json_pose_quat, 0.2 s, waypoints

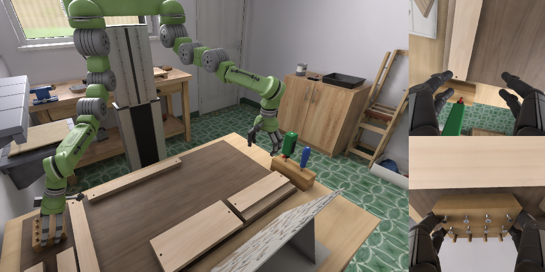R 464 -557 39, 0 -41 -91, 100 0 0, 113, tips 19 -64 147, 18 65 147, -18 65 147, -18 -64 148. L 709 254 199, 0 0 -100, -98 -21 0, 89, tips 18 52 147, 18 -52 147, -18 -52 147, -18 52 147. Base. Camera 1173 -372 700, -70 49 -52, 58 82 -1
{"right": {"position": [0.464, -0.557, 0.039], "rotation": [0.146, 0.693, 0.691, -0.147], "gripper": 0.113, "thumb": [0.019, -0.064, 0.147], "index": [0.018, 0.065, 0.147], "middle": [-0.018, 0.065, 0.147], "ring": [-0.018, -0.064, 0.148]}, "left": {"position": [0.709, 0.254, 0.199], "rotation": [0.003, -0.776, 0.630, 0.000], "gripper": 0.089, "thumb": [0.018, 0.052, 0.147], "index": [0.018, -0.052, 0.147], "middle": [-0.018, -0.052, 0.147], "ring": [-0.018, 0.052, 0.147]}, "base": [0.000, 0.000, 0.000]}

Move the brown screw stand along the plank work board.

{"right": {"position": [0.465, -0.557, 0.039], "rotation": [0.146, 0.693, 0.691, -0.148], "gripper": 0.098, "thumb": [0.018, -0.013, 0.144], "index": [0.018, -0.012, 0.130], "middle": [-0.018, -0.013, 0.129], "ring": [-0.018, 0.012, 0.131]}, "left": {"rotation": [0.002, -0.776, 0.630, 0.000], "thumb": [0.018, 0.053, 0.147], "ring": [-0.018, 0.053, 0.147]}}
